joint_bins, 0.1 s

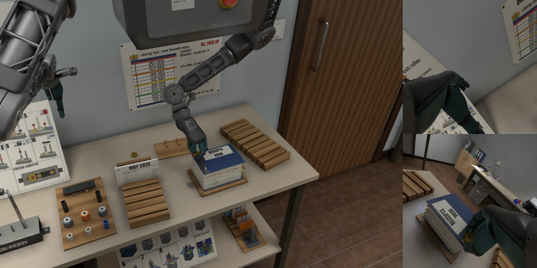R joints 31 18 -106 89 65 -77 -115, 87 -51 112, 0 2 -100, -96 -30 0, 19, tips 13 30 124, 23 64 125, 6 63 124, -10 40 61. L joints -54 35 13 134 18 -45 22, 284 348 295, 0 0 -100, -100 0 0, 96, tips 15 12 123, 21 -106 124, 4 -106 125, -13 -107 122. Torso joints 681. Base. Camera -777 295 915, 73 -31 -61, -39 -92 0

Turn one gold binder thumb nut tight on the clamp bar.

119 141 139 136 125 148 153 9 128 128 128 128 128 128 128 128 128 128 128 127 128 128 129 128 128 128 128 255 128 128 128 128 128 128 128 128 128 128 128 128 128 128 128 128
